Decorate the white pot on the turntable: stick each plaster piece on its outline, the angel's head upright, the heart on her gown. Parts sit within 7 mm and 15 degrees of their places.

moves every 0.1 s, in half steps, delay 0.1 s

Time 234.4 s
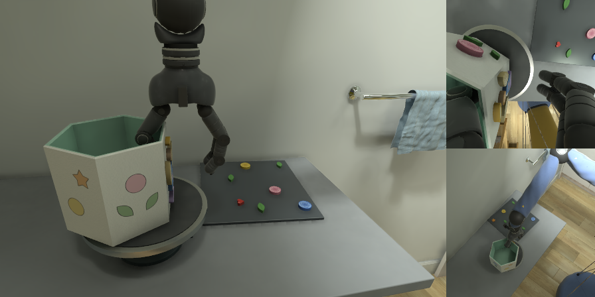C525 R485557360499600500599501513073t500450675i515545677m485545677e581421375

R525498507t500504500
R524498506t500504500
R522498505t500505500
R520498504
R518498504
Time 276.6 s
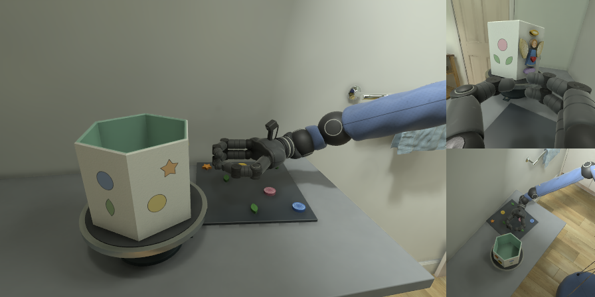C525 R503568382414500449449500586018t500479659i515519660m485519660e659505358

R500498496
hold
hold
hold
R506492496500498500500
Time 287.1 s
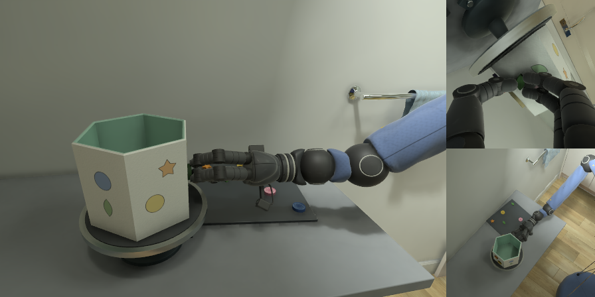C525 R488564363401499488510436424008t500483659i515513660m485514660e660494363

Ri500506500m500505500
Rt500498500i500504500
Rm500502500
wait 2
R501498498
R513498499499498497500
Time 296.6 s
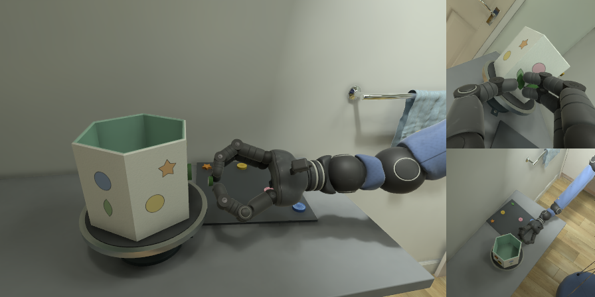C525 R499563353401500487490435575007t500484659i515513661m485513660e674497355

hold
hold
R482498496
R467500494
R459500493
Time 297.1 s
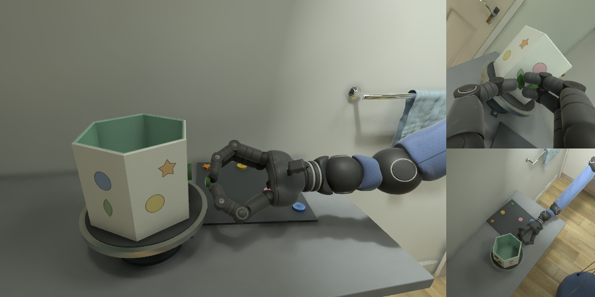C525 R496563353401500487490435575007t500484659i515513661m485513660e673498356

R465500495
R474498495
R483498495
R489498495
R493498497e492500503
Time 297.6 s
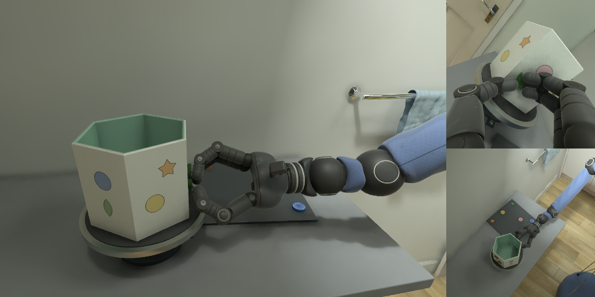C525 R489564352401500487490435575007t500484659i515513661m485513660e667501357

Re494498504
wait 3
Rt500503498i500498499m500498499
Rt500500499i500499500m500499500
Rt500498500i500502500m500502500
Rt500497500i500503500m500503500
Rt500496500i500505500m500505500
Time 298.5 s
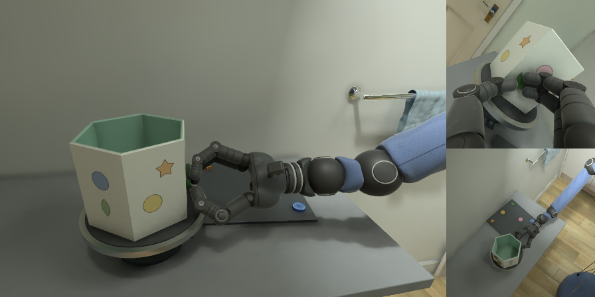C525 R489564352401500487490435575009t500483659i515514661m485514661e666501358

R499496497t500489501i500512500m500512500
Rt500491500
Rt500494500m500507500
Rm500503500
Rm500502500
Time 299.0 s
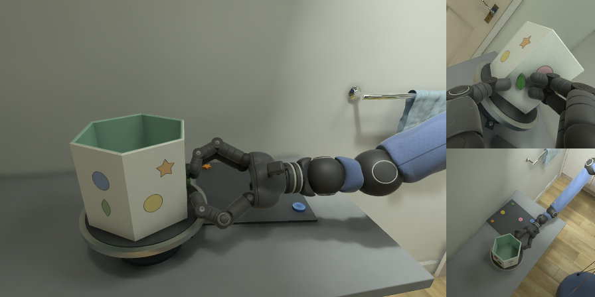C525 R489564352401500487490435575031t500472659i515526661m485525660e666501358

hold
Rm500502500
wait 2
R507498499
R520498500501500498500i500499499
R527498503498496486500
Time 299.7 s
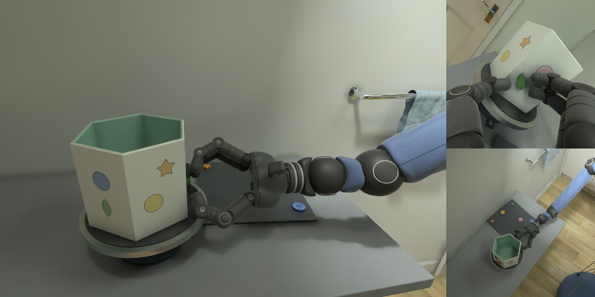C525 R490564353401500487490435575032t500472659i515526661m485527660e666501358

R525500509492490468500m500499500
R527504523491486452500
R538512537490486443500e509394535
R552520551492488439500
R563528565495492437500
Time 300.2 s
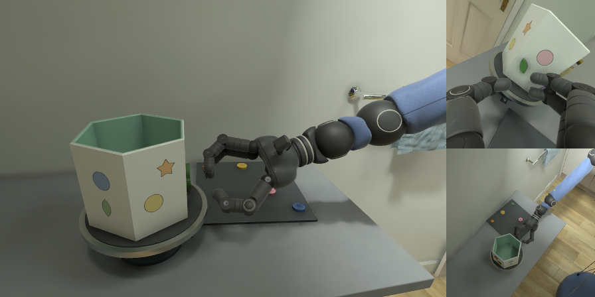C525 R499567358408532477463449578031t500472659i515526660m485526660e671484362

R572534575498496436500e478416530
R575534582502498437500e467420531
R574532581505500439500e456428531
R572532580508504438500e442440531
R567530580510508437500e423442536
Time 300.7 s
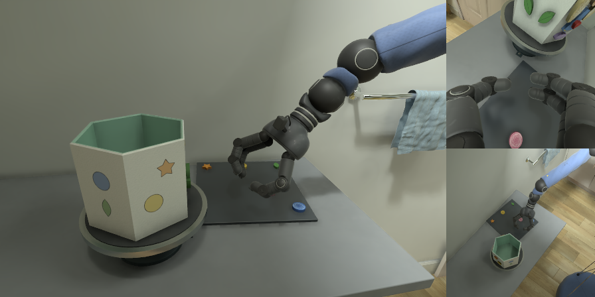C525 R518578378436573476442475578031t500472659i515526660m485526660e667464369

R566530579513510436500e407448538
R558524572518512436500e392452537
R545516557521514437500e377458535
R529508539523514442500e373466529
R513502519520512454500e383478523
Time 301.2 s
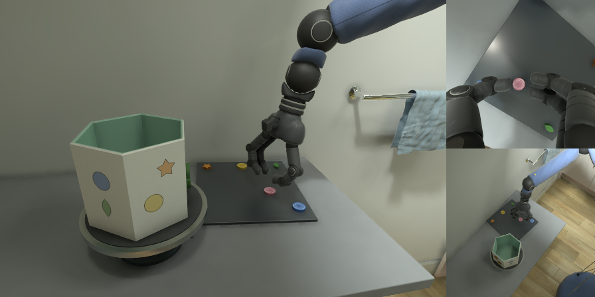C525 R534586397481598492443496582031t500472659i515526660m485526660e646451377

R502500505515508467500e407484513
R500502500508504482500
R499506497
R502506496
hold
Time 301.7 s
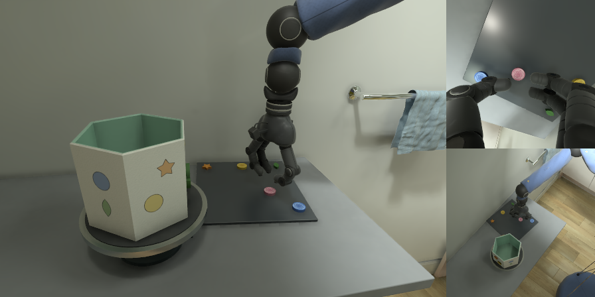C525 R536588399499600500447500585031t500472659i515526660m485526660e629447380

hold
hold
hold
hold
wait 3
R501496498
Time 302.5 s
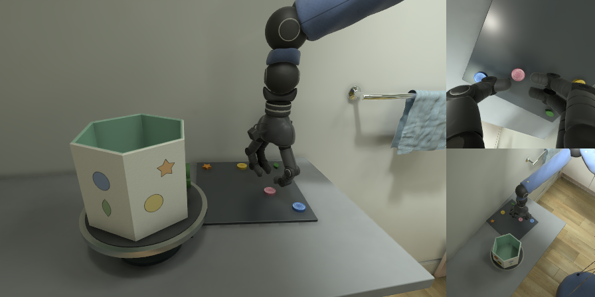C525 R535588399500600500447500585031t500472659i515526660m485526660e628448380

hold
hold
hold
R501512494
R502526490
R504534491
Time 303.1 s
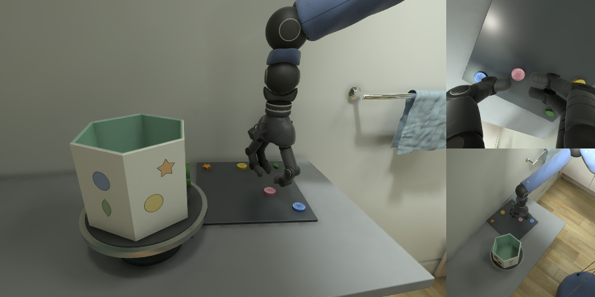C525 R536589399500600500447500585031t500472659i515526660m485526660e628448380

R502532495
R502526495
R500514496
R499504497
hold
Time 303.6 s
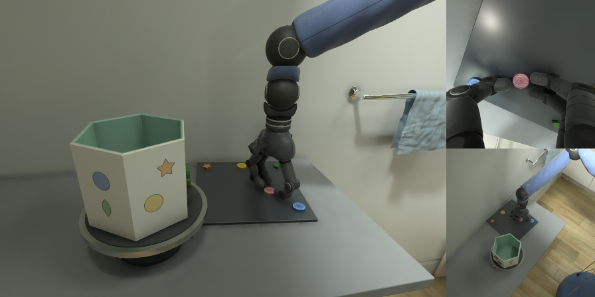C525 R536597398500600500447500585031t500472659i515526660m485526660e627453380

hold
hold
Rt500505500i500495500m500495500
hold
Rm500495500
Rt500503500i500495500m500495500
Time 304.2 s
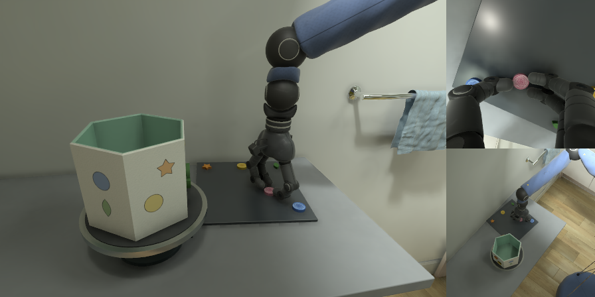C525 R536597398500600500447500585023t500476659i515522660m485522660e627454380

Rt500499499i500500501m500500499
Rt500501498i500499499m500500499
Rt500503498i500497498m500499499
Rt500503498m500498499
Rt500505498i500495498m500496499
hold
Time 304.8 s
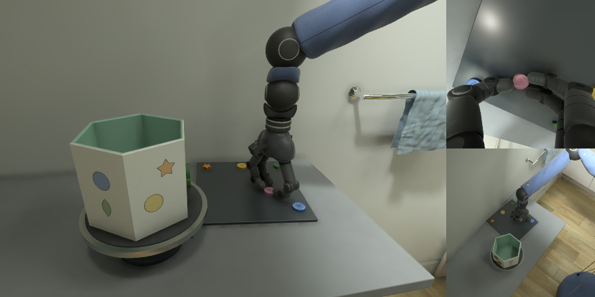C525 R536597398500600500447500585021t500476658i515521660m485520659e627454380

R499498497t500503499i500496499m500498500
R499500497
R504502495
R510502491m500497499
R519502487500498500500t500504498
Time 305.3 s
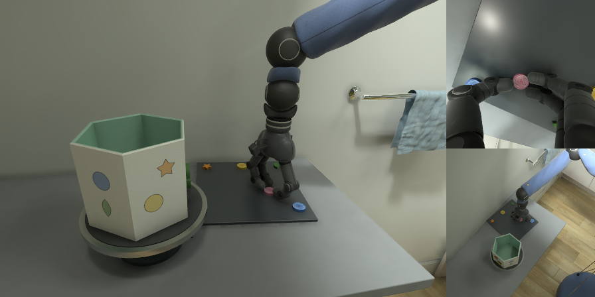C525 R537597398500600500447499585021t500476658i515521660m485520660e628454380

R528502482i500495498e521502498
R533502480e528498497
R534502478e528500497
R530500482
R523500484
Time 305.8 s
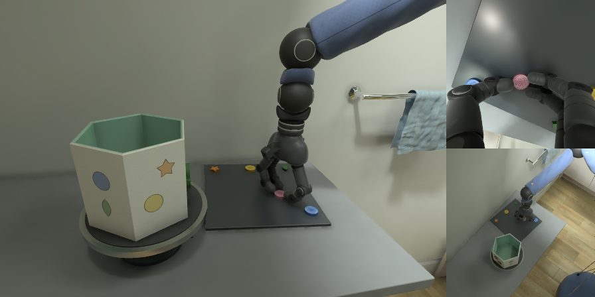C525 R544598394499600500446499584021t500476658i515521660m485520660e634453379

R516500489
R508500492
hold
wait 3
R502498496
R502492496
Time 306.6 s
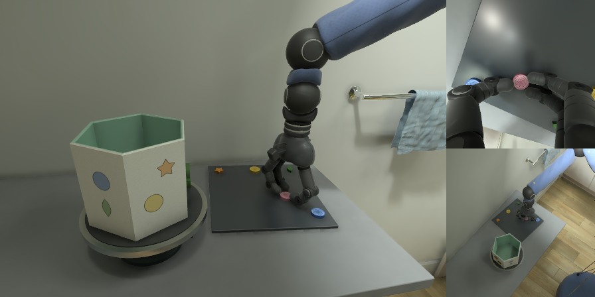C525 R546598392499600500446500584021t500476658i515521660m485519660e637452378

R500486496
R499474497499500502500
R499468497498500505500t500503499i500496498
R494468493487502520500
R488472484477502538500e596514477
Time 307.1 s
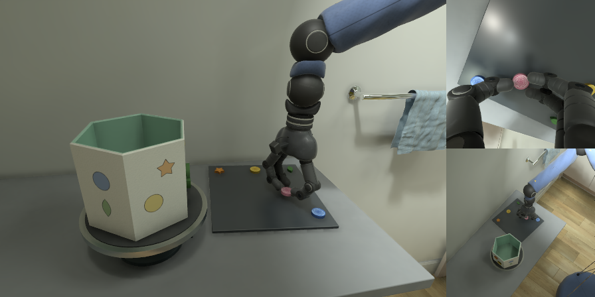C525 R546593392496600498446499584021t500476658i515521660m485519660e640451378

R472466470473504551500e612522469
R451454457472504560500t500504498m500497498e610532463
R434444447473506560500e598540462
R423434442476506559500t500505498e582542464
R418434438479508558500e565546467
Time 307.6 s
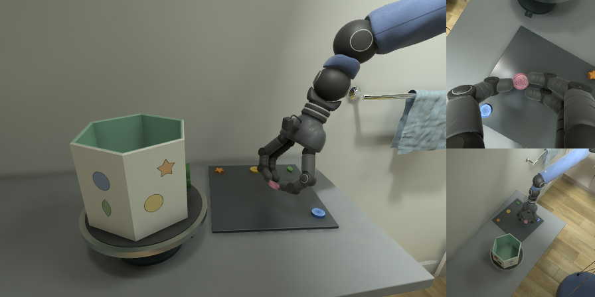C525 R534582382453585478451496587021t500476659i515521660m485519659e665456371

R418434438481508557500
R418434442484510556500
R418434442486512557500
R420436445489514561500e525568474
R422440448491516564500e513578475
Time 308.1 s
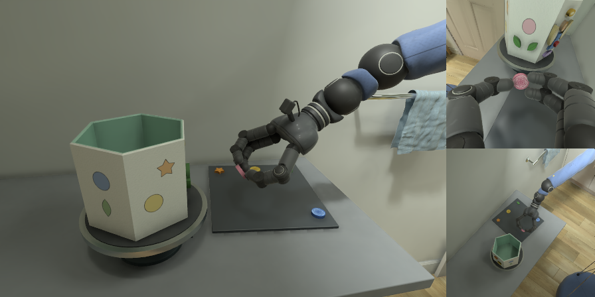C525 R512564367418550473462487592021t500476659i515521660m485519659e677468363

R434450457496518564500
R453464468500520559500
R472480479502518549500
R488492488503514538500
R490496493501510522500
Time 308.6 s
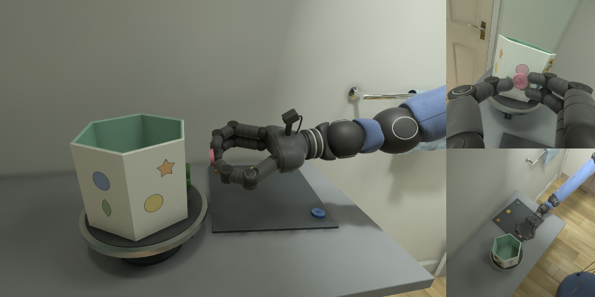C525 R499554359401507486484475596021t500476659i515521660m485519659e678488358

R489498495
R491498496
hold
Rt500504498i500497499
Rt500503498
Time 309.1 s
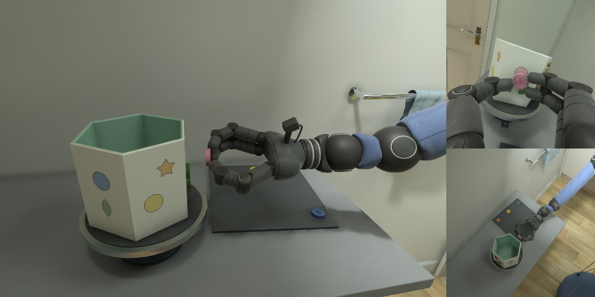C525 R497554359401500489489475596021t500476659i515521660m485519659e676494356

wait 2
Rm500498499
R495496498
R481496498501498503500
R467496496501496503500e470506513
R460496496
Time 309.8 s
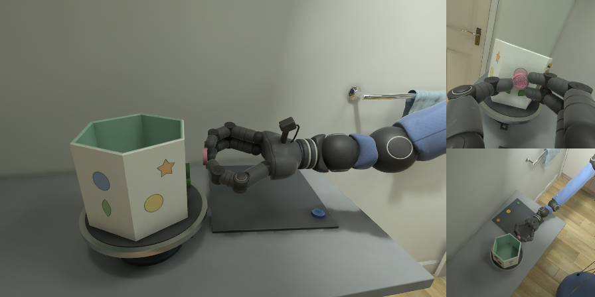C525 R495554359401499488489474596021t500476659i515521660m485519659e675495356

R465494495500498500500
R475496493
R485496495
R491498496
R493498497
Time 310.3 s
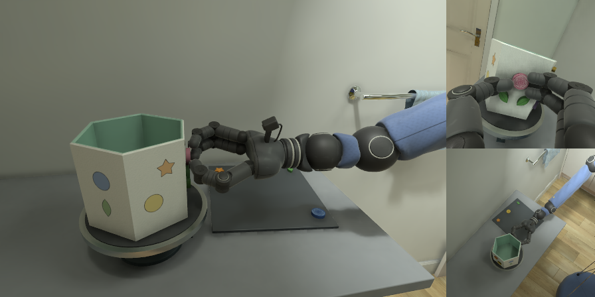C525 R488553359401499486487474596021t500476659i515521660m485519659e668497359

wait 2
R497498497i500497499
Rm500497499
Ri500498499m500498499
Rt500501500i500499500m500499500
Rt500499500i500501500m500501500
Rt500497500i500502500m500502500
Ri500503500m500503500
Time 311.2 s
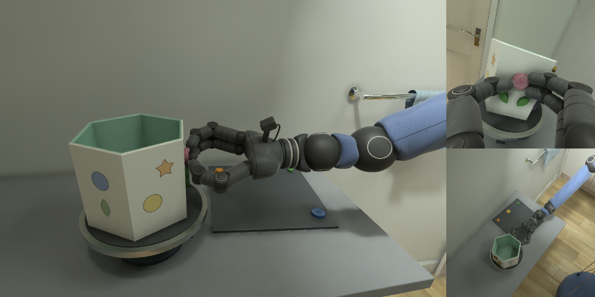C525 R487553358401499486487474596022t500476658i515521661m485520659e668497359

Rt500499500m500503500
Rm500503500
hold
R503496497
R520498500
R540504498498502499500
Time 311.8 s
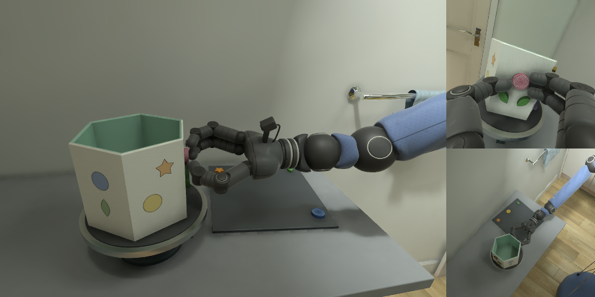C525 R487553358401499487487474596027t500474658i515524661m485524659e668497359

R560524487494514499500
R567544473487526501500e553526460
R554566458478536501500e535554454
R528578451473540501500e511580450
R500590450474540504500e481606450
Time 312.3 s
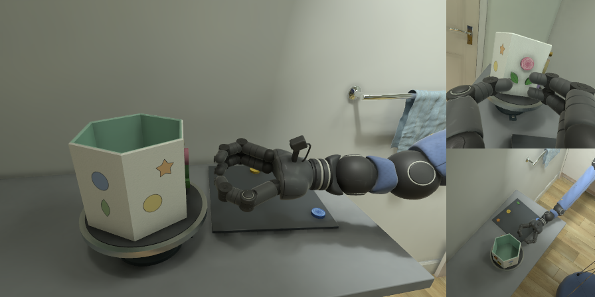C525 R501562355400499503503483599027t500474658i515524661m485524659e678501351

R479586458478536506500e458612451
R465564476486524502500e453586468
R460532496e459546488
R469512515500498500500e473508508
R482502525500488500500
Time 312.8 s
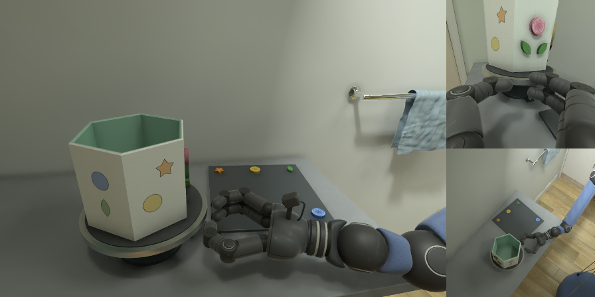C525 R497580348404499527527500596027t500474658i515524661m485524659e670523342

R496498544500474500500t500500501m500500501
R498496560500462500500
R492496573501454498500t500499503
R484496576501452498500t500498504e457448553
R473496576501450498500t500497505
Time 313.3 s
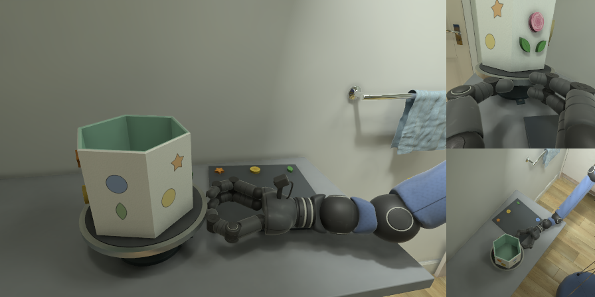C525 R496581359400499501501500600025t500477656i515524661m485524660e668513350

R464496572501450498500
R455494563501452498500t500496505
R452494553501458498500
R461492539501466498500t500495504
R474490528501476498500
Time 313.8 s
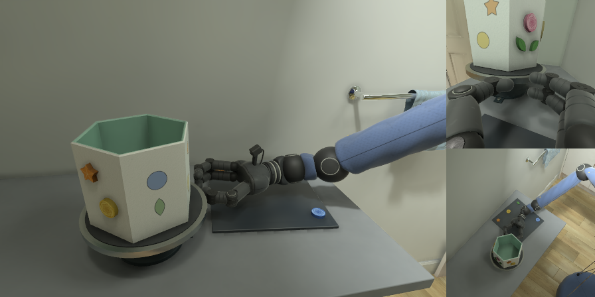C525 R489581377409499459459499591025t500476658i515524661m485524660e646507362

R499484522
R526478520t500497502
R555462513500504500500t500500499
R573446504t500502498
R573442493500498500500t500503498
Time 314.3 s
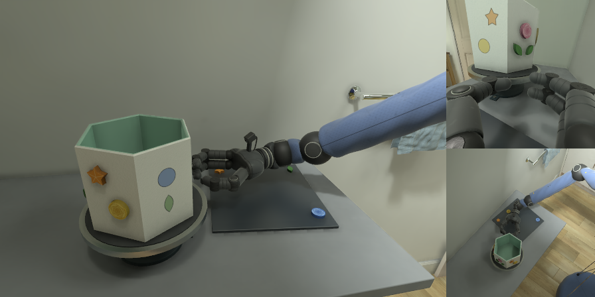C525 R492577384413499451451499587030t500472661i515524661m485524660e643503364

R561448485500492500500t500502498
R540464485500490500500
R522478490500492500500
R508488492
hold
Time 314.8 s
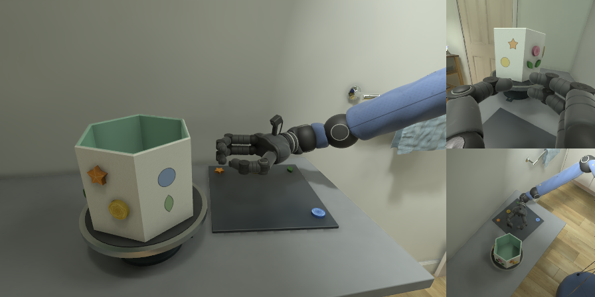C525 R506566382415500447447499585027t500474659i515524661m485524660e657494365

hold
hold
R498502504507500499500i500498499m500499499
R495506511518502495500t500503499i500497499m500497499
R491508520531502490500t500501500i500499500m500499500e489454519
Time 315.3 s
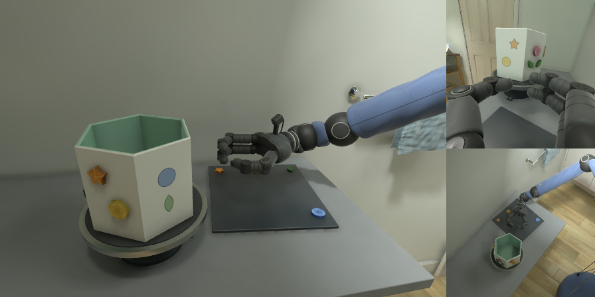C525 R506567382415502447447497585026t500475658i515523660m485524660e657493365

R489508524541500486500t500502499i500498499m500498499e487438525
R487504529552496481500t500500501i500501500m500501500e480422530
R486500531558492478500e479422528
R487494534561486475500m500501501e471424526
R491492535560480472500e458430525
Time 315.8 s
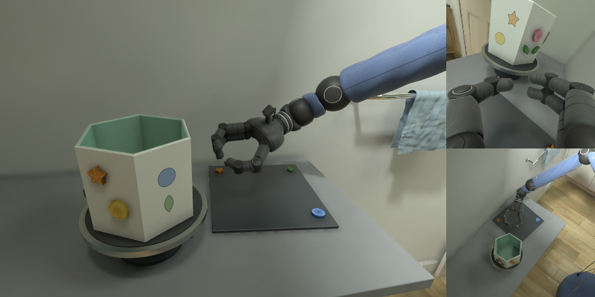C525 R503570390419535453443470576024t500476659i515523660m485523660e654476371

R490490537560476472500e444432528
R491492540559472471500e428422529
R494496543558466469500
R494498548556464468500
R493506550554462467500
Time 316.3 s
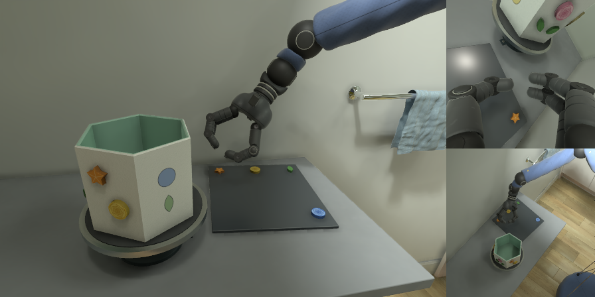C525 R502570402442574464419455538024t500476659i515523660m485523660e640457378

R494514552549458467500
R494522554547456464500e350428508
R492532558545456463500e345452499
R489542559540456463500e352500494
R491550555536458463500e363538488
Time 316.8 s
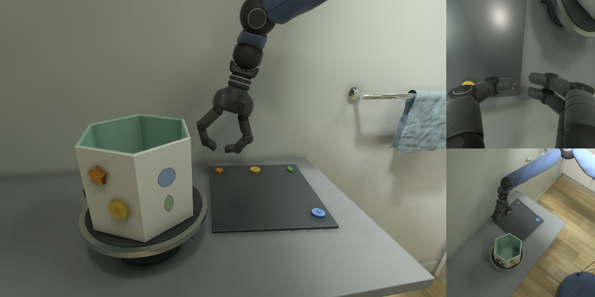C525 R502577418477596485404475488024t500476659i515523660m485523660e608438380

R490548542527466468500e380550484
R490538528519474476500e401540482
R494526513513486486500
R497516501
R500506496
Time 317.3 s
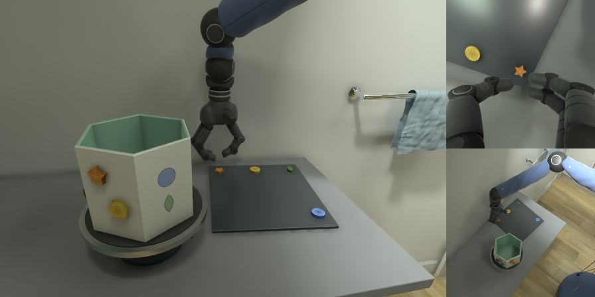C525 R501587427499600500407499463024t500476659i515523660m485523660e584445377

hold
hold
hold
hold
hold
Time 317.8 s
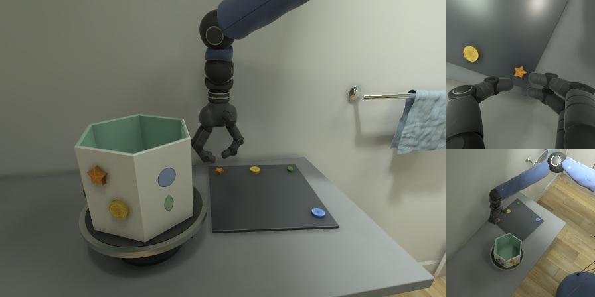C525 R500588427499600500407500463024t500476659i515523660m485523660e583445377

R503510493500502500500
R507526490498504499500
R507534490
R501532492500502500500
R501524494
R500514496
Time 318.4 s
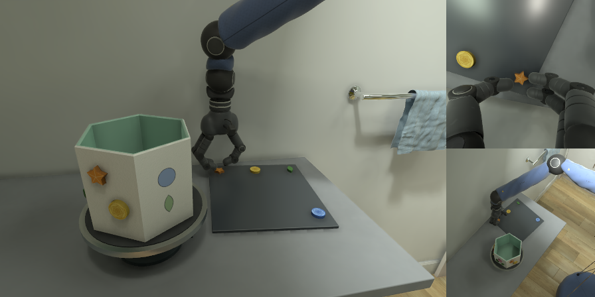C525 R501595425500600499406500465024t500476659i515523660m485523660e583450377

R499502497
R500500496
hold
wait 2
Rt500505500i500495501m500495500
hold
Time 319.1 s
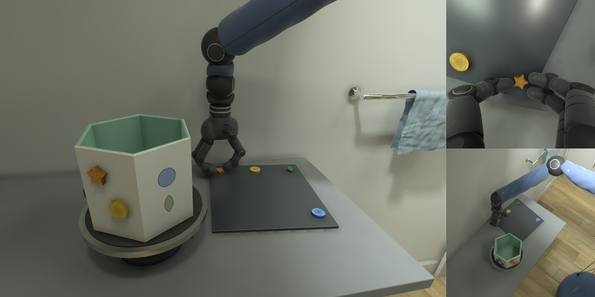C525 R501597425500600500406500465024t500476659i515523660m485523660e582452377

Rt500505500i500495500m500495500
R499496497t500499500i500494500m500495500
Rt500499499i500499499m500499499
Rt500501498i500498499m500499499
Rt500503498i500498498
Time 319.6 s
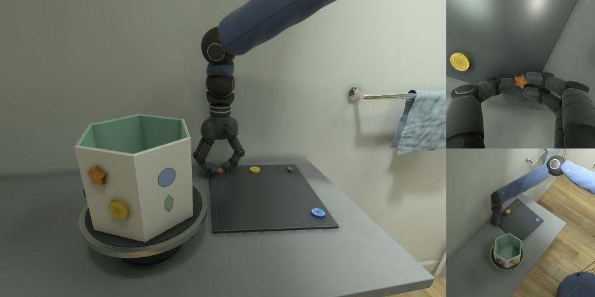C525 R501597425500600500406499465015t500479659i515517661m485516660e582452377

Rt500501499i500499499
Rt500503499i500497499m500499500
R501494498
R499490497m500498499
R499486497t500503499
